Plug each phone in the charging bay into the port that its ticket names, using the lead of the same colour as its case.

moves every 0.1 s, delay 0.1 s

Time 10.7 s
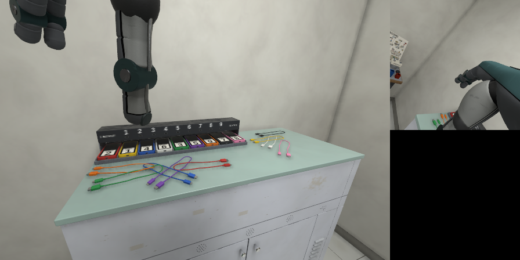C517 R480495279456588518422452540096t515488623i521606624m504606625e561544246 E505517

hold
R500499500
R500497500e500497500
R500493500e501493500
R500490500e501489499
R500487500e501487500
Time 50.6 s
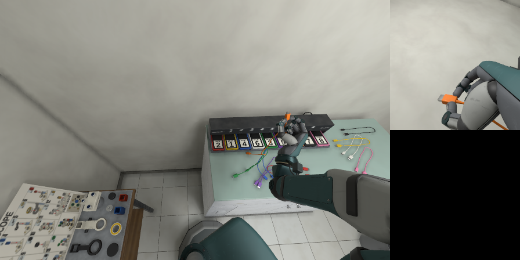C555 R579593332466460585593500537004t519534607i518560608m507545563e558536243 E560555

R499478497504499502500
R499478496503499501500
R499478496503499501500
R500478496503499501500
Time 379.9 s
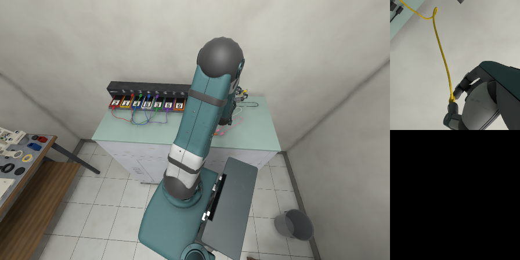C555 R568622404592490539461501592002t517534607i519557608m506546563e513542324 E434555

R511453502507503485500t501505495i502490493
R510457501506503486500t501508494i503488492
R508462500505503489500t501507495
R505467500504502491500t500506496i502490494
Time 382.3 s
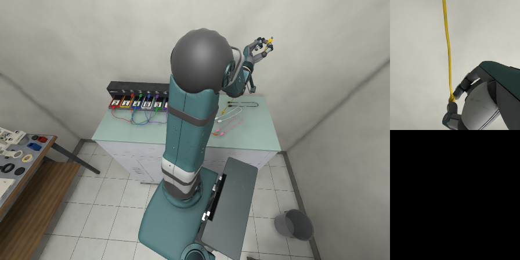C555 R574565404581447525471500596003t517533607i518557608m506546563e503532305 E434555

hold
hold
Rt499506495i502489493
hold
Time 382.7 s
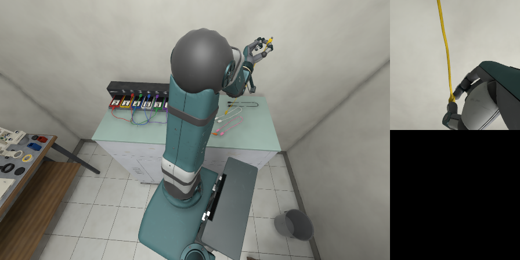C555 R574566404581447525471500596003t517533607i518557608m506546563e503532305 E434555

hold
hold
hold
R487500501500498500500
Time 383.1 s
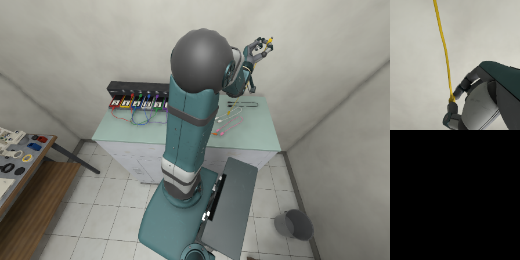C555 R574566404581447525471500596003t517533607i518557608m506546563e503532305 E434555

R473500501500495500500
R460500500500493500500
R452499501500491500500
R449499502500490500500i502488493
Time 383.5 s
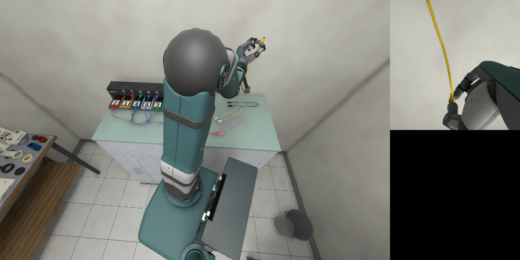C555 R561566404579447531463500593003t517534607i519557608m506546563e498530301 E434555

R448500502500490500500t500509494i503486491
R448500502500489500500t500510493i501486490
R447499502500489500500t501512492i500485489
R447499502500489499500t503514491i503482487
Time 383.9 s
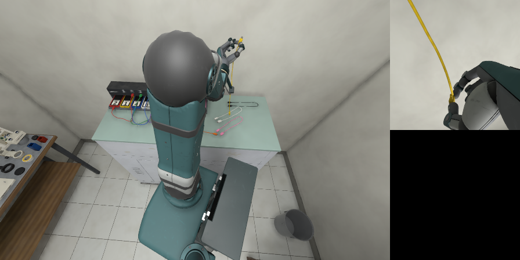C555 R540566405574448543450500586002t515534606i519556608m506546563e493529295 E434555

R447500502500488499500t503516489i504480485
R447500503500488500500
R448499503500488500500
R456500502500490500500
